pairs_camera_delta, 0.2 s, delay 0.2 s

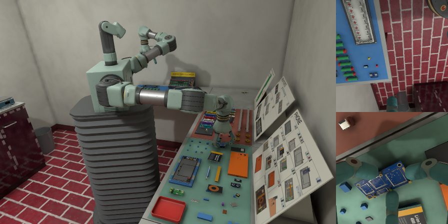R 285 174 1103, 6 91 42, 24 39 -89, 38, tips 0 -28 132, 23 13 132, -23 14 132. L -170 -383 1647, 6 91 41, 4 41 -91, 142, tips 0 82 147, 71 -41 147, -71 -41 147. Base. Camera 1450, -6 -91 -42

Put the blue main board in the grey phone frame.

R: position x=-30 y=-13 z=-32 rotation rx=+1.0 ry=+0.9 rz=+0.3 grip=-3 thumb thumb_x=+0 thumb_y=+1 thumb_z=+0 index index_x=-1 index_y=-1 index_z=+0 middle middle_x=+2 middle_y=-2 middle_z=-1 | L: position x=+0 y=+0 z=+0 rotation rx=+0.1 ry=+0.0 rz=+0.0 | base forward=+0 left=+0 turn_left=+0.0
